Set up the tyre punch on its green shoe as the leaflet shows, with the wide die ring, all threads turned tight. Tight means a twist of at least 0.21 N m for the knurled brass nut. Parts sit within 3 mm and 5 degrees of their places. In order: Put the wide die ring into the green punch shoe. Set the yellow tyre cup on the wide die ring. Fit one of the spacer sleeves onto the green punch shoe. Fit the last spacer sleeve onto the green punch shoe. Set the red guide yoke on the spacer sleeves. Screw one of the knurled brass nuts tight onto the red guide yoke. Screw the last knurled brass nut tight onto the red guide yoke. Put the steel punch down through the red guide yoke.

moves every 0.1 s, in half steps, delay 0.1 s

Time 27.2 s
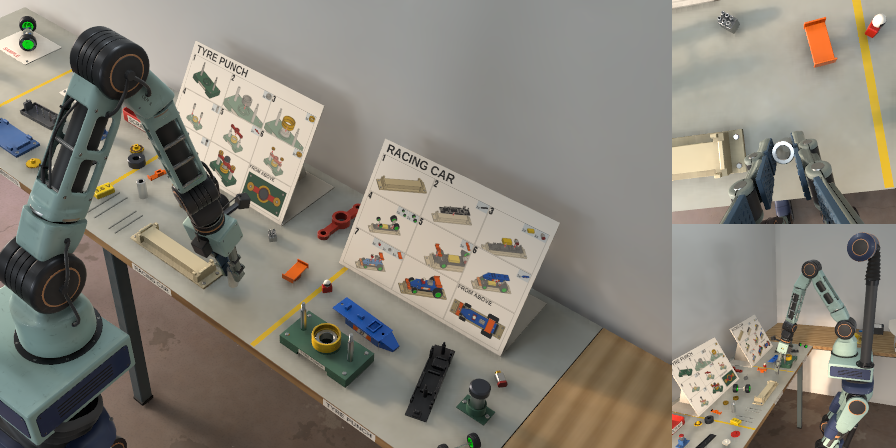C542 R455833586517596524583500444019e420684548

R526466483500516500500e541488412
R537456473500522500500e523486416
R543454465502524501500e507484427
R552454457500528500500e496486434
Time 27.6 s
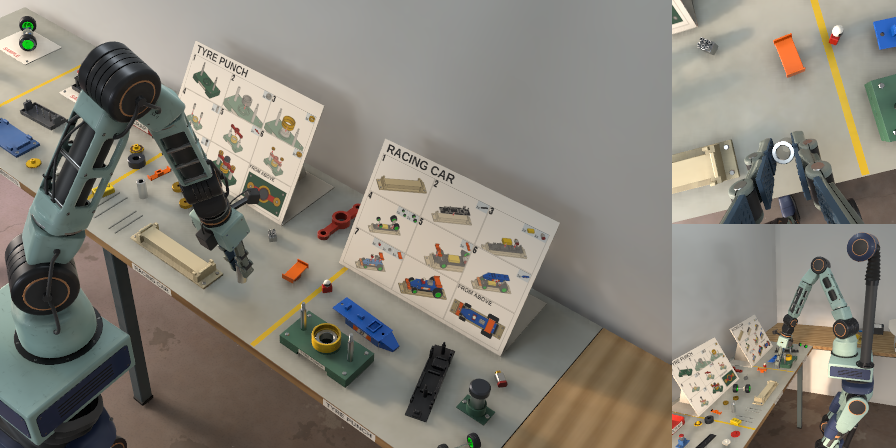C542 R461825581520596521574499433019e427681530

R561454451500532500500e490488441
R562456450500534500500e487490452
R565458449500536500500
R566462448500536500500
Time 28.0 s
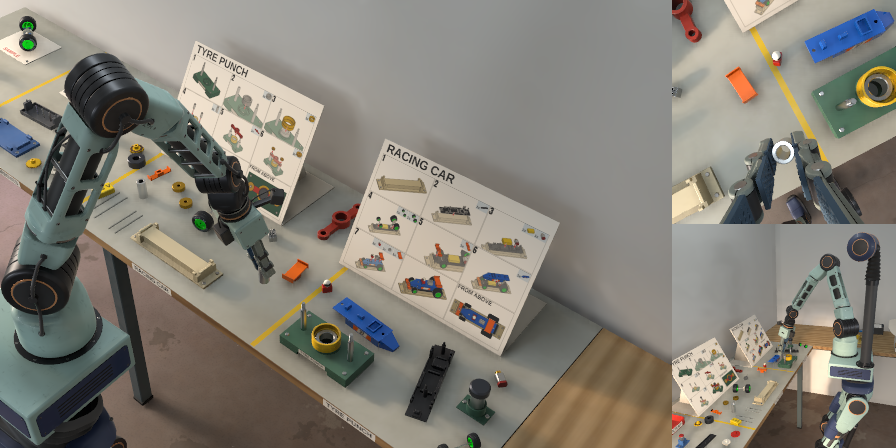C542 R474815571524596516555500417019e426679517

R569468445500534500500
R574476441500534500500
R577486438500534500500
R579496438500532497500
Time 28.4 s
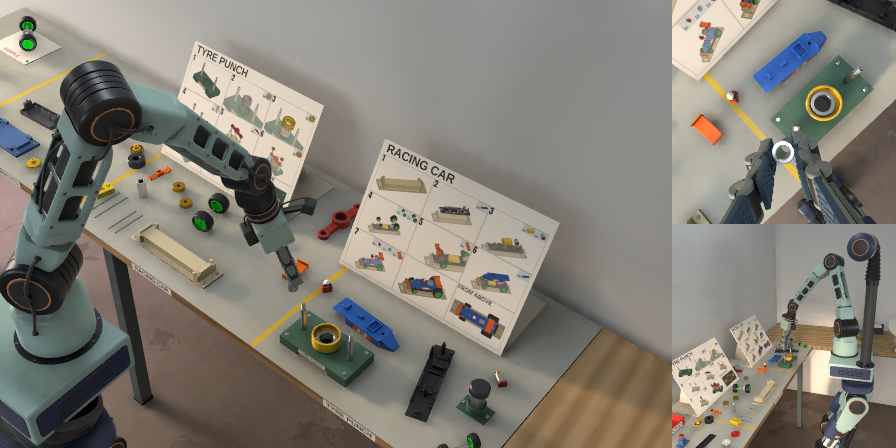C542 R490808558527596510532501405019e425678512

R578504437500530497500e534516486
R577510438498528499500e539522482
R573514440498524499500
R559514454500518497500
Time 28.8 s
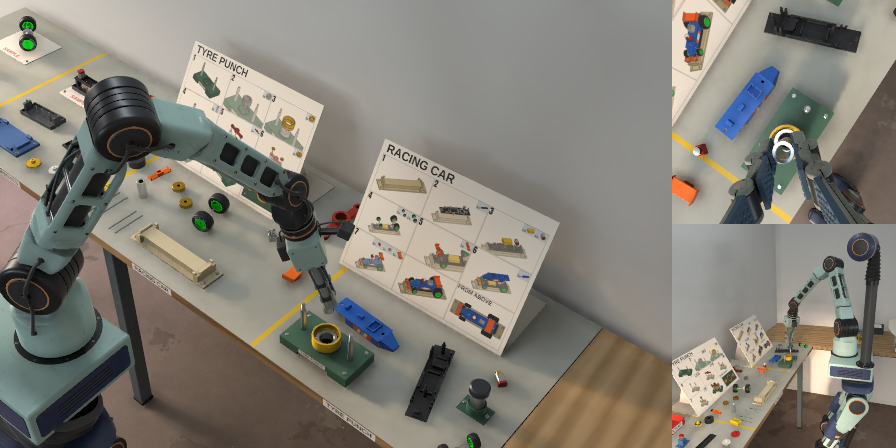C542 R507810544528596503510500401019e432682508

R543512465500514497500
R527510478498508499500
R514508488500504500500
hold
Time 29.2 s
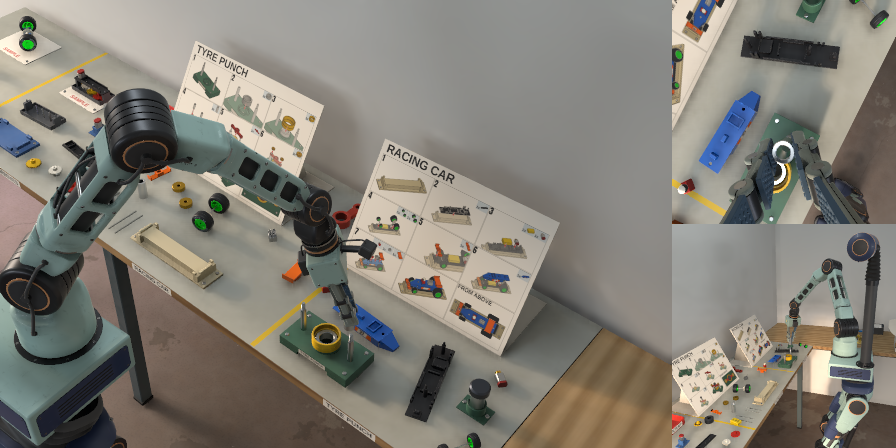C542 R515812538529596500501500400019e438686506

hold
R499500502498500499500
hold
hold
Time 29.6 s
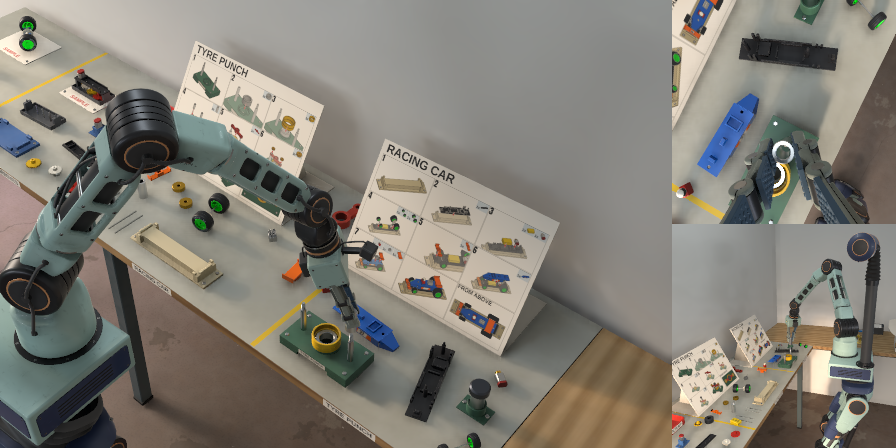C542 R516813537529596500501500400019e439686507

R501512498
R503522500502500501500
R503522500
R501520498
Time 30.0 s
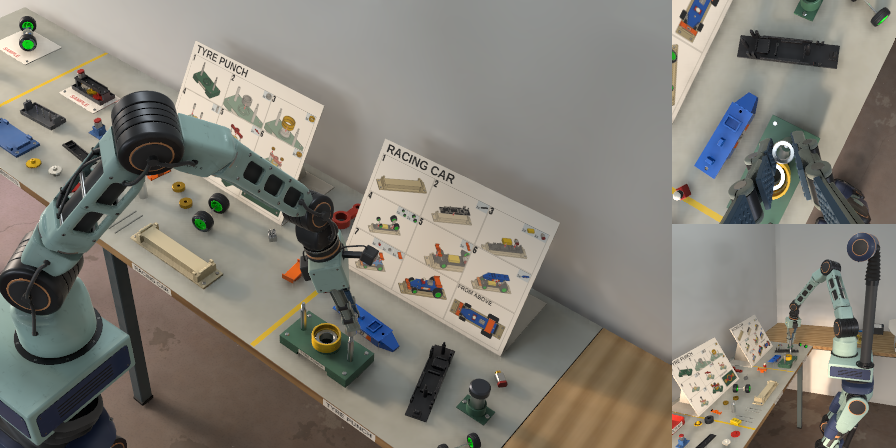C542 R516816537529596500501500400019e440687507

R500532500
R499546502
R500552500
R498552499
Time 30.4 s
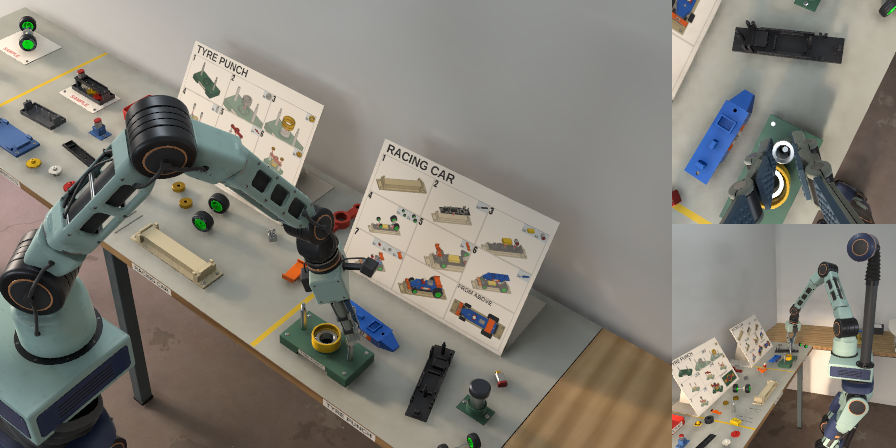C542 R516824538529596501501501400019e444690509

R500552500
R500550500e528524519
R500538500e522520514
R500522500
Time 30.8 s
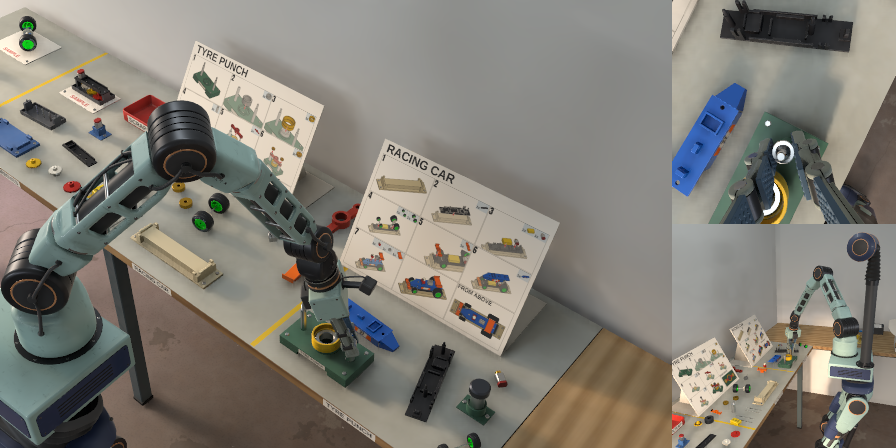C542 R516835537529596500501500400019e451695514

R500508500
hold
hold
R500506500500500500512
hold
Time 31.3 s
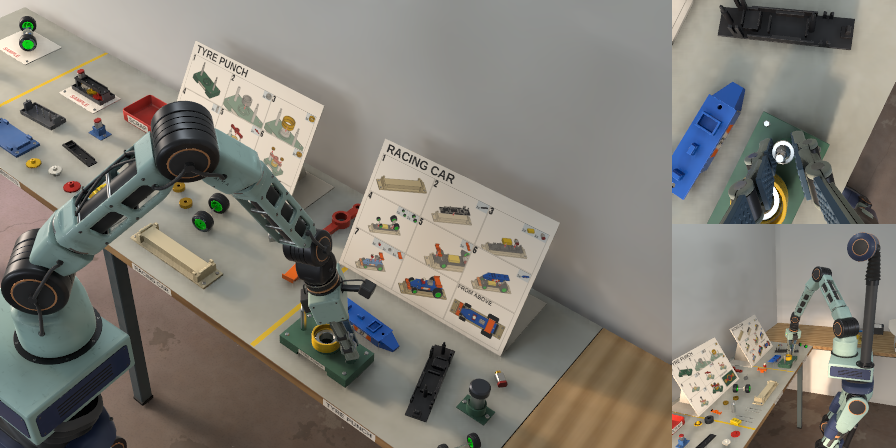C542 R516836537529596501501500400019e452697515

hold
hold
hold
hold
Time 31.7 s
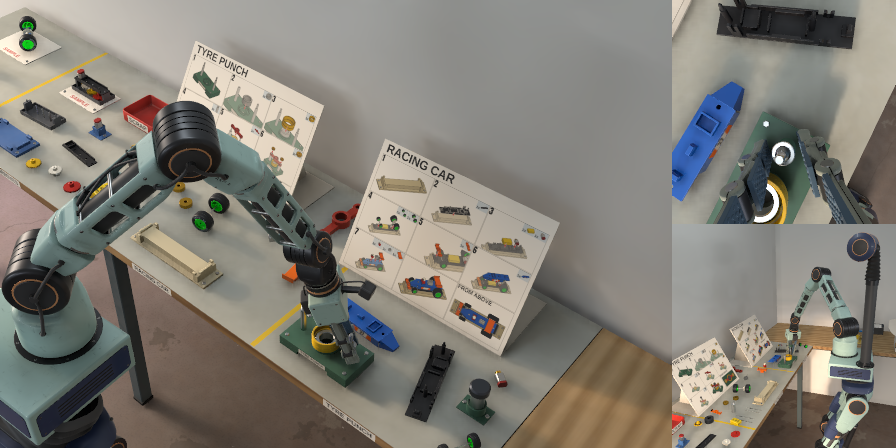C542 R516837537529596501501500400032e452697516

R500490500
R500470500
R497448500
R493430502500498500500
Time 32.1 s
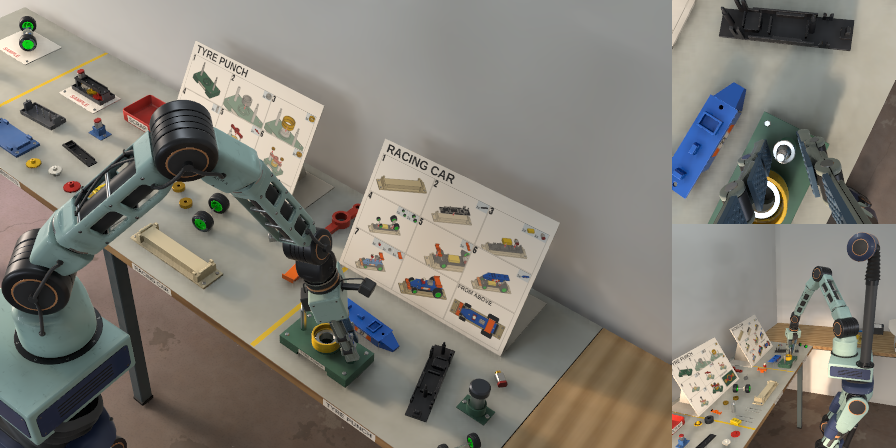C542 R516834537529596500501500400032e450695514

R479420507500492500500
R455418518497482500500
R434430532496474499500
R421452545497470500500e432460495
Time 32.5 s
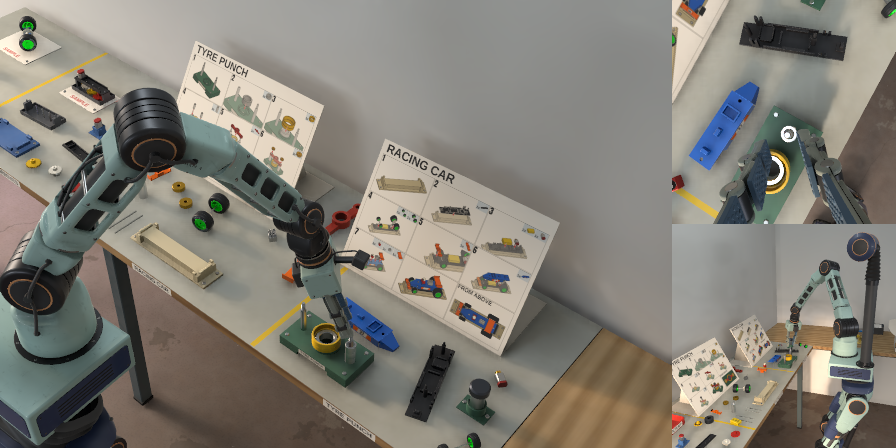C542 R511817539530595502508500400032e438686509

R416470556497470500500e443470501
R417484564499470502500
R419492574502470501500
R424500580502472501500
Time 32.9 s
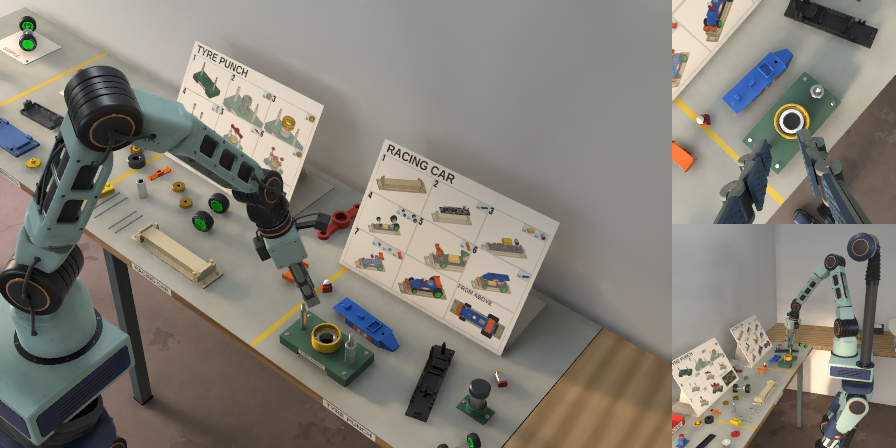C542 R493809551530595506530497404032e425678510

R427506583502474501500
R430508585503474502500
R432510584503474502503
R432512584503474502503
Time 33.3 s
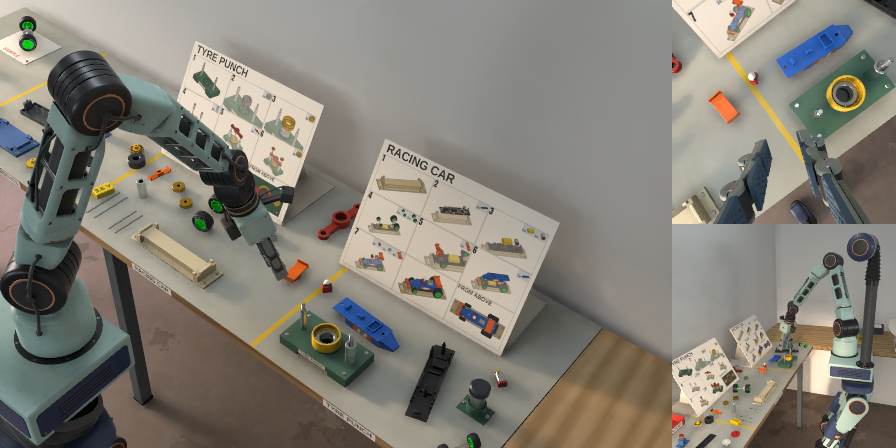C542 R477810569528595513548498412032e420676516

R432514584503476502503e513508528
R429514584503474502500e514510531
R430512582503474502500e512510537
R427514583504472501500e512510540
